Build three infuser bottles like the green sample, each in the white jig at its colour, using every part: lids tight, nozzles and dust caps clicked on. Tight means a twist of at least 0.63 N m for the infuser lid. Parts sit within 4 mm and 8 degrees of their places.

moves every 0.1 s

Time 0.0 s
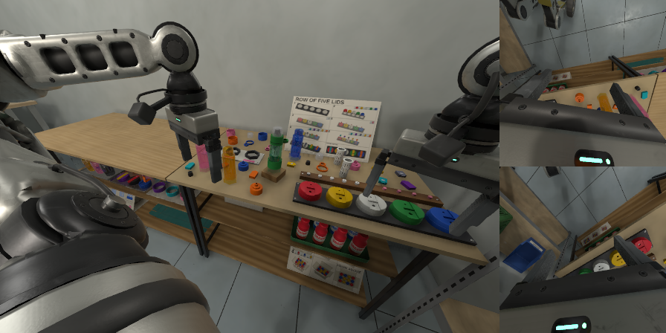C534 R572560304500600500428500570110e601522241 L475555330500600500428500569110e407509308 E544533

hold
L500491500
L500477500
L500470500
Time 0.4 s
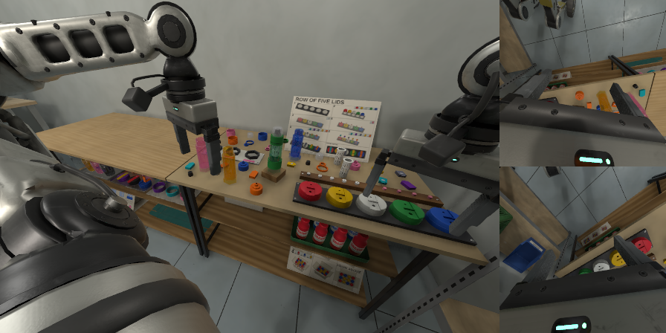C534 R572560304500600500428500570110e601522241 L475549330500600500428500569110e407508308 E544533

L500470500
L500479499
hold
L500499500
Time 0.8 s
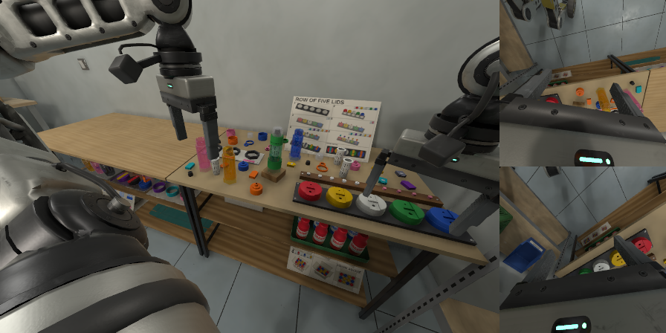C534 R572560304500600500428500570110e601522241 L475542330500600500428500569110e409504307 E544533

hold
hold
L501500501
L502500503501500499500
L503501507503499497500
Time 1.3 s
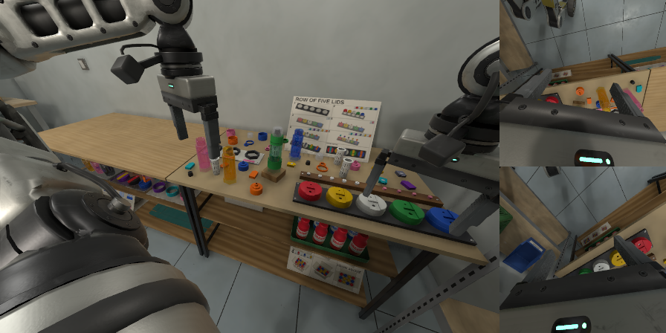C534 R572560304500600500428500570110e601522241 L475542331501600501428500569110e409504307 E544533

L504501511505498496500
L506501515506498495500
L509501520508497493500e497504500
L510500524511497491500e497505499
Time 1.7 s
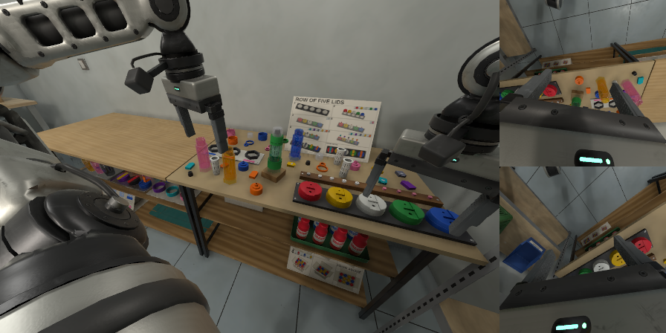C534 R572560304500600500428500570110e601522241 L478542339510599512425499566110e408506307 E544533

L511497528513497490500e496508500
L513495532514496489500e497510502
L514492536516496488500e496510502
L514489539518497487500e495512502
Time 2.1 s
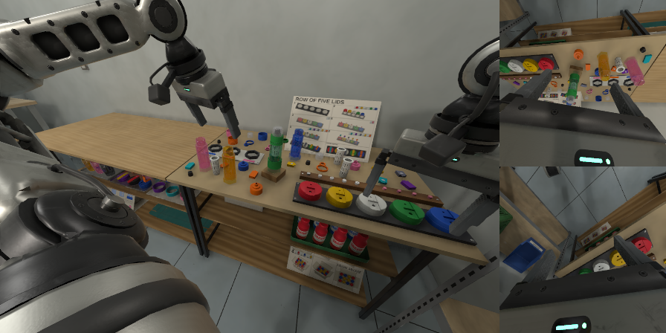C534 R572560304500600500428500570110e601522241 L484540353525590535421498562110e406510308 E544533

L515484541520498486500
L516479541522499485500
L516474541524500484500
L516468539525501484500
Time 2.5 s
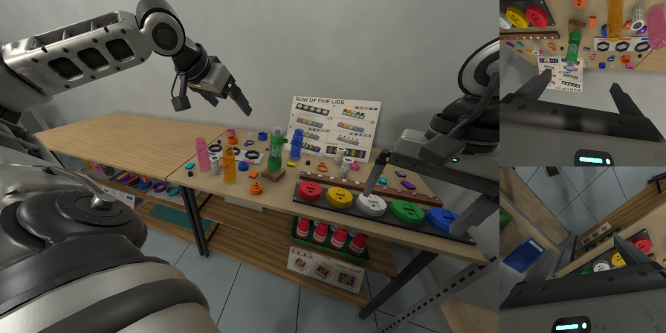C534 R572560304500600500428500570110e601522241 L491530371542566562420495560110e405516309 E544533

L516462536527503485500e499516506
L517458531528505486500e500518508
L517454524529506486500e500517507
L518451515531508487500e501514506
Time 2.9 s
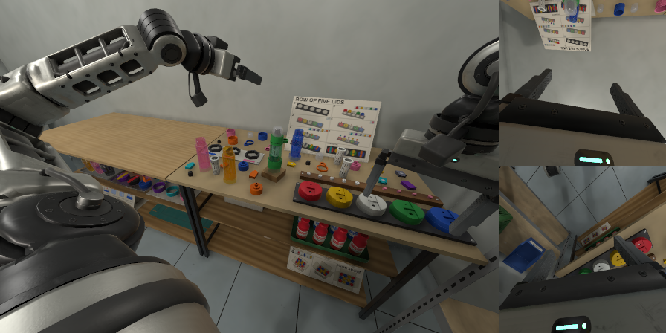C534 R572560304500600500428500570110e601522241 L498511384558526577423486562110e405523313 E544533

L520450506532510489500e502513507
L522452496533512491500e504514509
L523455486533514493500e505515510
L525460476534516495500
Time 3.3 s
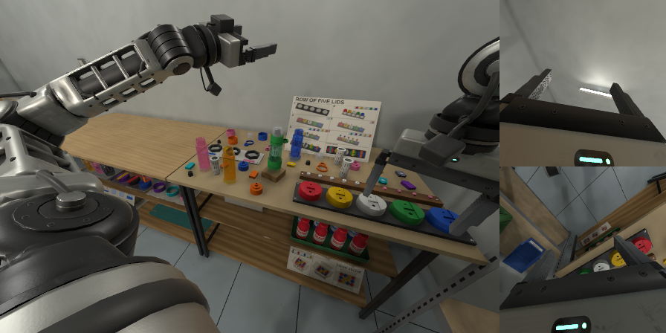C534 R572560304500600500428500570110e601522241 L508491380573481566433462564110e407529317 E544533

L527467466534517498500
L529476458534518501500
L530486451534519505500
L530499447533520508500
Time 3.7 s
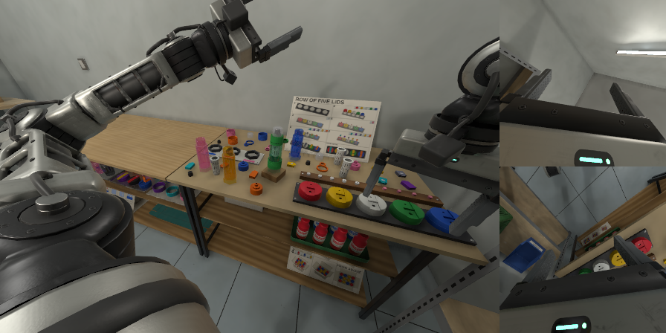C534 R572560304500600500428500570110e601522241 L521482361588461527452429552110e410533322 E544533

L529511446533519511500
L527522448533519514500
L525534453532518517500
Re499500500 L521543460531516519500e513500511
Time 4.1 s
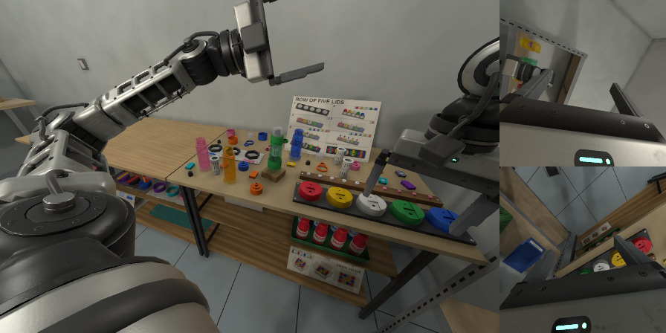C534 R572560304500600500428500570110e601522241 L532494340597480485483404520110e416536327 E544533

Re500500499 L516548467530514521500e512496509
L510552476530512523500e512496508
L506555489529509524500e512497508
L502553500528506524500e512495508
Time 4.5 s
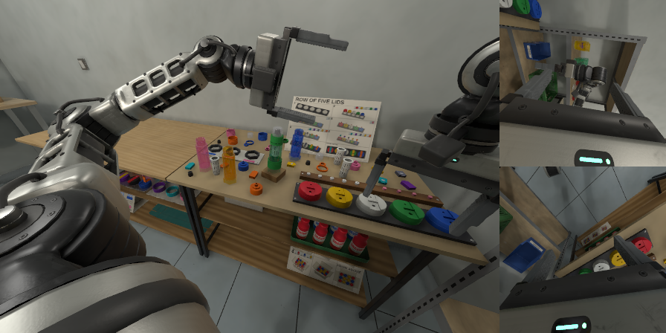C534 R572560304500600500428500570110e601522241 L536517331592524470517404476110e421534331 E544533

L497549509526503524500e512493507
L492545518525501524500e509491505
L489538525524499523500e509491505
L486531529522497522500e510491505
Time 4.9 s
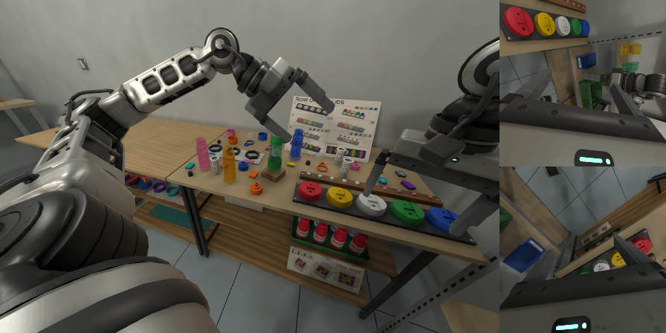C534 R572560304500600500428500570110e601522241 L533535340576563486547431445110e426531334 E544533

L483525532520495521500e509491504
L481518533519494519500e508491503
L480512533518493518500e506491502
L480507531516492516500e507491502
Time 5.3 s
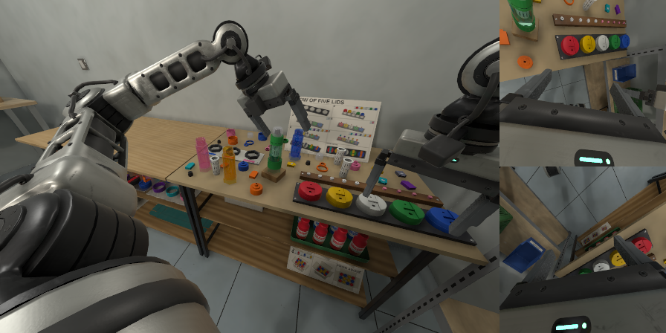C534 R572560304500600500428500570110e601522241 L524542354555583513568465436110e429527335 E544533

L481502528514492514500e505491501
L482500525512493513500
L483498522511493511500
L485497518509494509500
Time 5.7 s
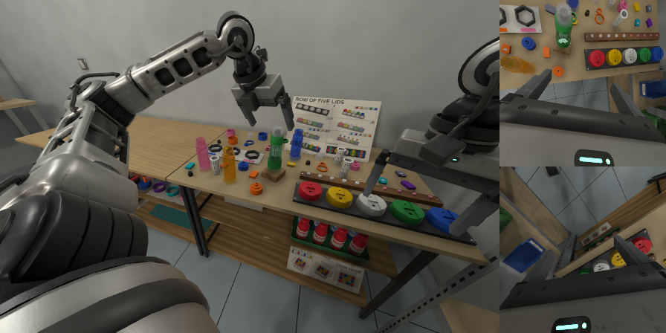C534 R572560304500600500428500570110e601522241 L516542365537587533579490440110e431524336 E544533

L487496514507495507500
L490496511505496505500
L493497508504497504500
L497499504502498502500
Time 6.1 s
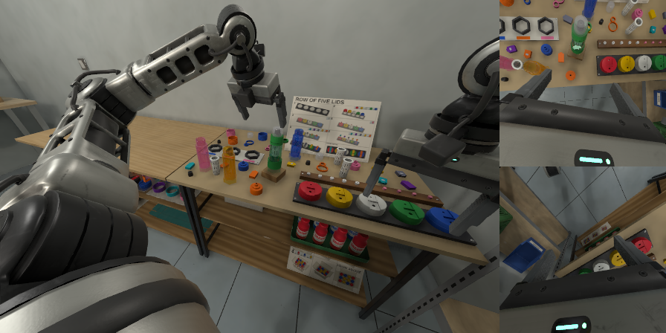C534 R572560304500600500428500570110e601522241 L512541369528587541583500444110e431523336 E544533

hold
L500500500
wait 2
R500482500e496483499
R500465500e491466497
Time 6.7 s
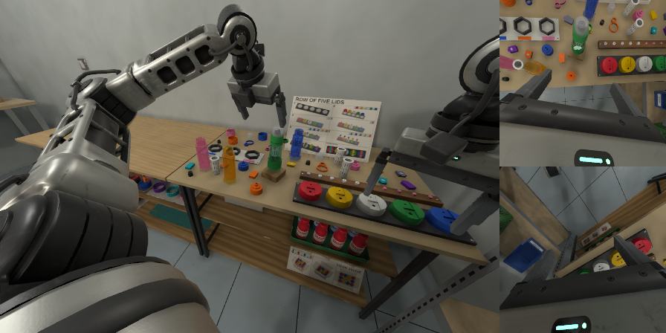C534 R572557304500600500428500570110e600519240 L512541369528587541583500444110e431523336 E544533

R499460500e487461496
R500466500e487467496
R500480500e492481497
hold
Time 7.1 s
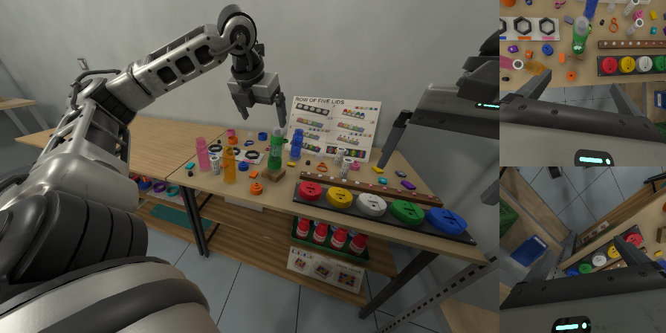C534 R572543304500600500428500569110e596506239 L512541369528587541583500444110e432523336 E544533

R500500500
hold
hold
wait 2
R500498500 L500498500e500494499
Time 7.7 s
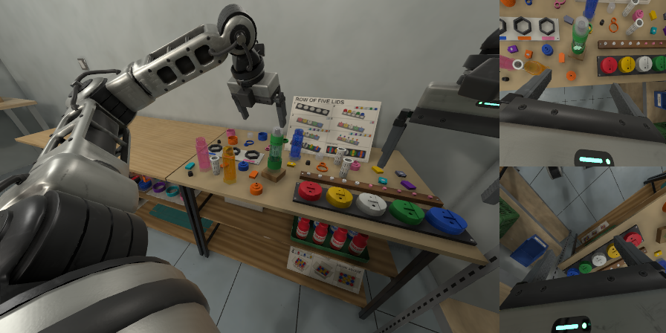C534 R572543304500600500428500569110e595506239 L512541369528587541583500444110e432523336 E544533

R500492500e500491500 L500492500e499488499
R500485500e500485500 L500485500e500484500
R500483500e500483500 L500484500e500483500
R500489500e500488500 L500488500e500488500
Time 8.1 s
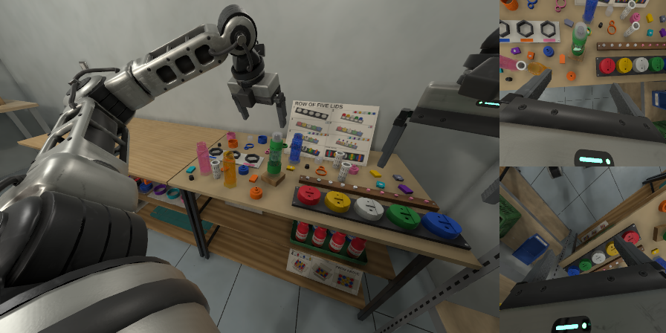C534 R572543304500600500428500569110e595507239 L512541369528587541583500444110e431523336 E544533

hold
hold
hold
B500500504
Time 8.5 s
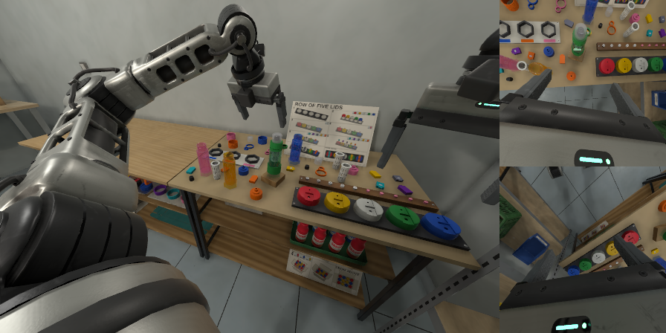C534 R572543304500600500428500570110e595506239 L512541369528587541583500444110e431522336 E544533

R500499500 B500500511
L499500500 B501500521
B501500531
B502500540
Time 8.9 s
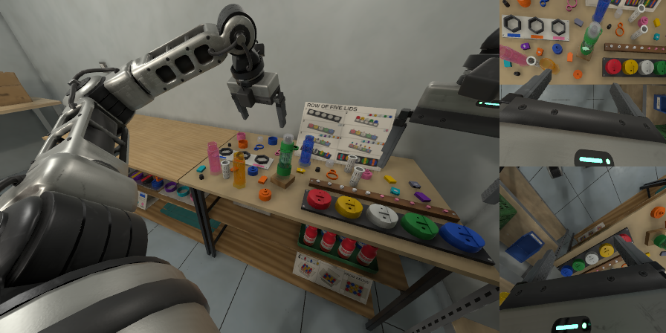C534 R572543304500600500428500569110e595506237 L512541369528587541583500444110e433522336 E544533

L499500500 B502500548
L499500500 B502500556
R499500501 B502500562
L499500500 B502500568
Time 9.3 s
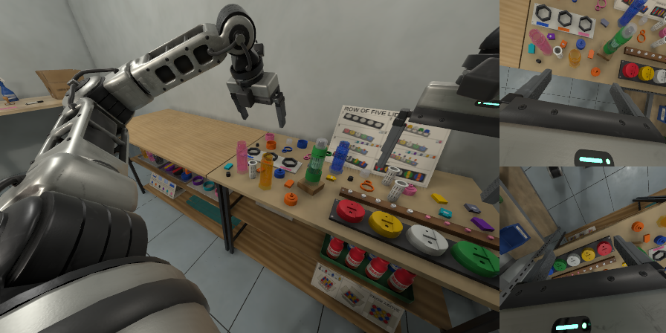C534 R571543305500600500428500569110e595506236 L512541369528587541583500444110e434522337 E544533

B502500572
B503500576
B503501578
B503501580
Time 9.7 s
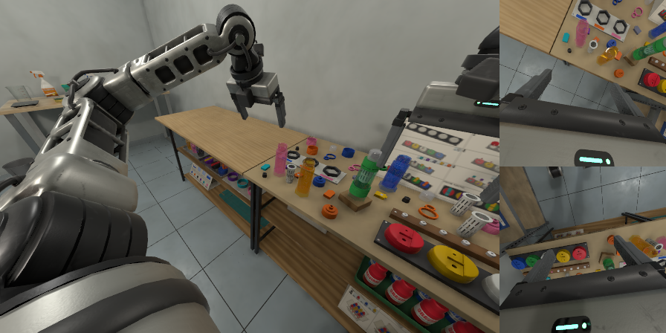C534 R571543305500600500428500570110e595506236 L511541369528587541583500444110e434522337 E544533

L499500500 B503500579
B503500578
B502500576
B502500573
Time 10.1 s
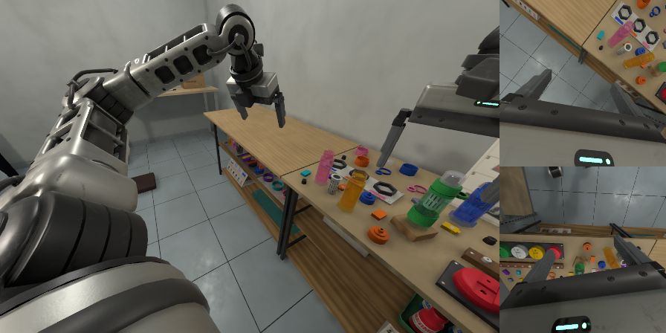C534 R571543305500600500428500570110e595506236 L511541369528587541583499444110e434522337 E544533

B502500568
B502500561
L501500500 B502500555
B502500548
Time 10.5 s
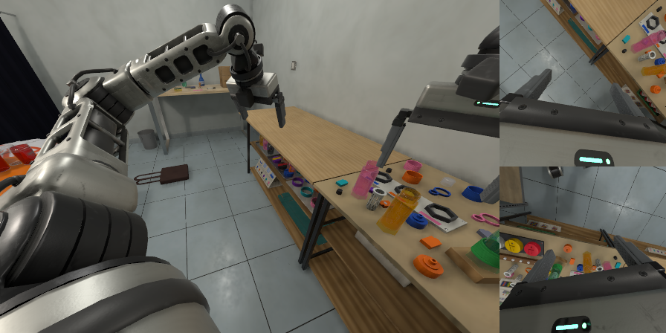C534 R571543305500600500428500570110e595506237 L511541369528587541583499444110e433522336 E544533

B502500539
L501500500 B501500530
R501500499 B501500521
B500500512
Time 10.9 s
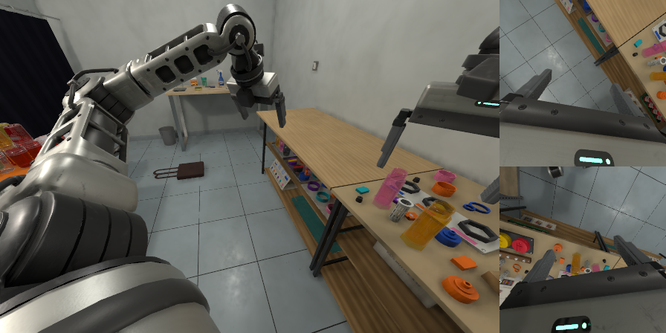C534 R572543304500600500428500569110e595506238 L512541369528587541583499444110e432522336 E544533

R501500499 L502500500 B502500504
B508500499
B519500498
B529500498
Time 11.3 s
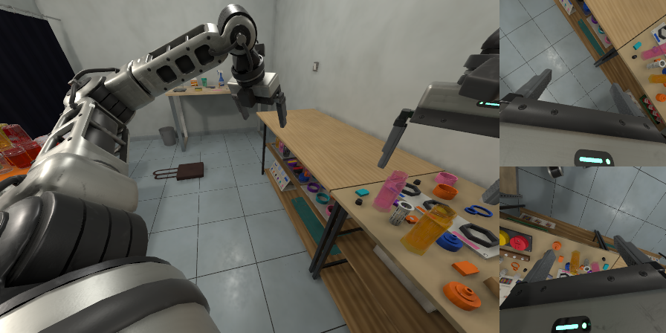C534 R572542304500600500428500570110e595506238 L512540369528586541583500444110e430522335 E544533

B539500498
B547500498
B554500498
B559500497
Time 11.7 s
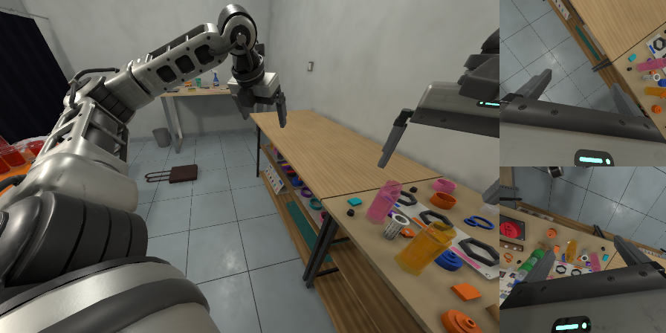C534 R572542304500600500428500570110e593506236 L512541369528587541583500444110e429522333 E544533

B563500496
L500500500 B566500496
B567500496
B566500496
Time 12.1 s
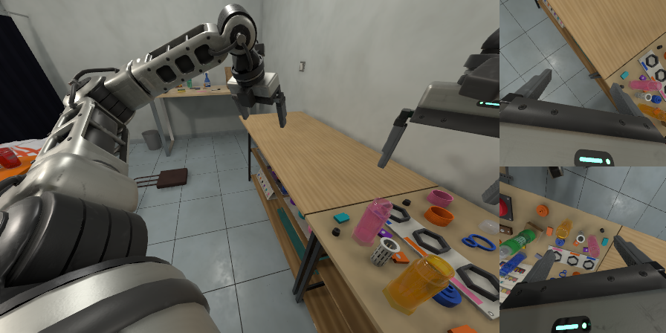C534 R572543304500600500428500570110e593506236 L512541369528587541583500444110e429522333 E544533

B563499496
B559499497
B554500497
B547500497
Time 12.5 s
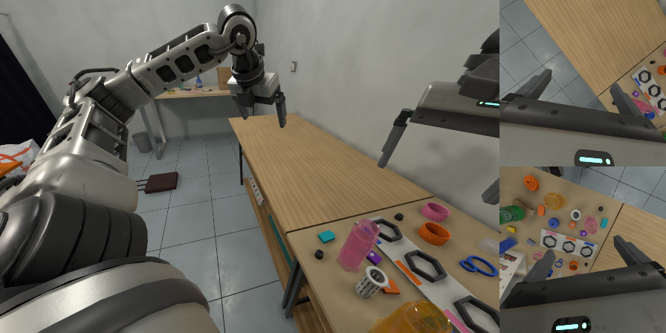C534 R572543304500600500428500569110e593506237 L512541369528587541583500444110e429522333 E544533

B539500498
B530500499
B521500499
B510500499
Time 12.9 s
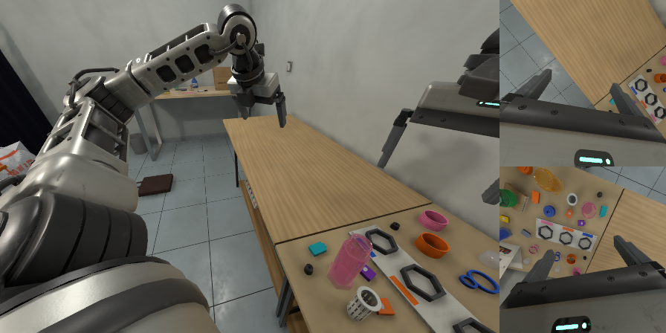C534 R572543304500600500428500569110e595506238 L512541369528587541583500444110e431522335 E544533

B502500496
B499500489
B500500478
B501500466
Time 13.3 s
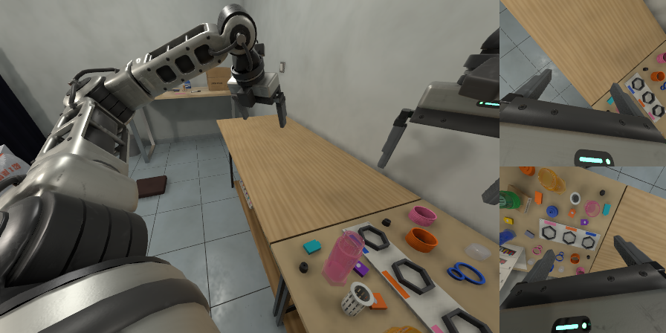C534 R572543304500600500428500569110e595506240 L512541369528587541583499444110e430522335 E544533

L502500500 B501500455
R501500499 B500500447
L501500500 B500500439
B500500433
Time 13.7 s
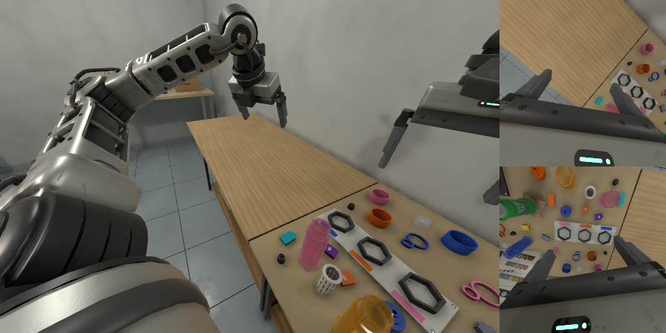C534 R572543304500600500428500570110e595506241 L512541369528587541583500444110e429522334 E544533

R501500500 B500500428
B500500424
L500500499 B500500423
B500500423
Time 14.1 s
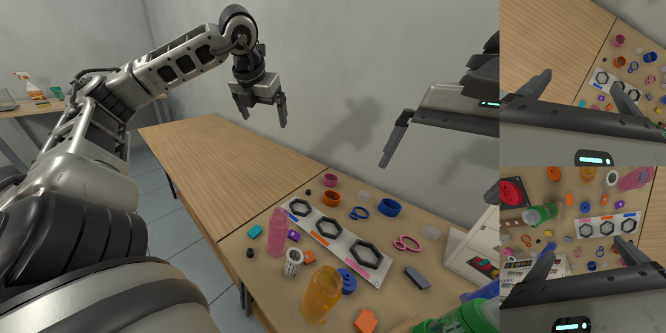C534 R572543304500600500428500570110e595506241 L512541369528587541583500444110e428522334 E544533

B500500425
B500500429
B500500434
B500500441
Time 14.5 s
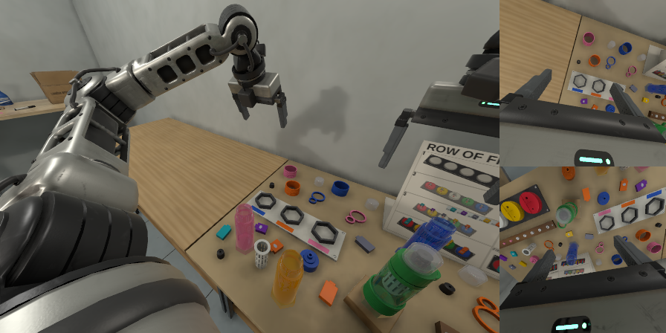C534 R572543304500600500428500569110e595506241 L512541369528587541583500444110e429522334 E544533

B500500449
R499500500 B500500458
L499500500 B500500468
B500500480
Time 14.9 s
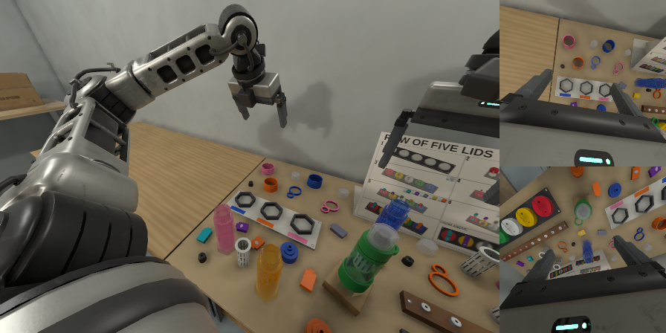C534 R572543304500600500428499569110e595506239 L512541369528587541583500444110e431522335 E544533

R499500501 B500500491
L498500501
hold
hold
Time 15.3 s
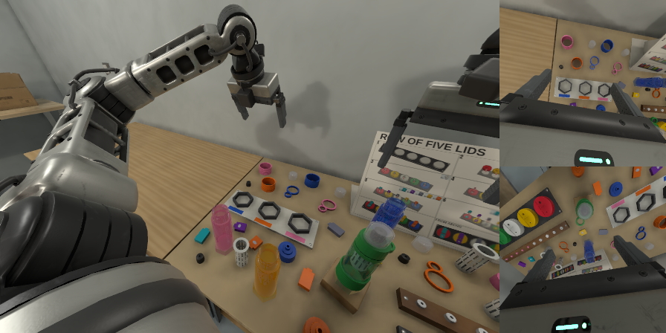C534 R572543304500600500428500569110e596506239 L512541369528587541583500444110e431522336 E544533

hold
R509501491499513501500
R518501482497527503500
R526501475497537505500
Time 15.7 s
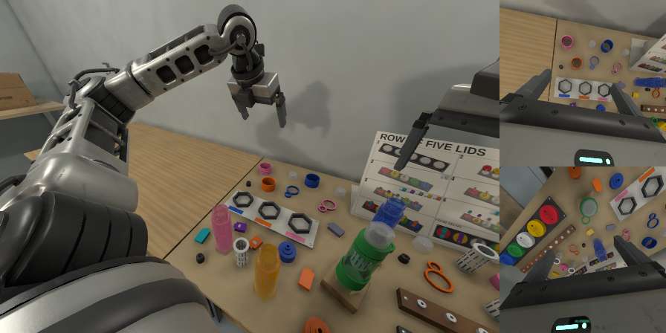C534 R577543299497600498449500586110e599506235 L512541369528587541583500444110e431522336 E544533

R529502471497543507500
R531502470498547508500
R531502470499548508500e521502456
R531502471501547507500
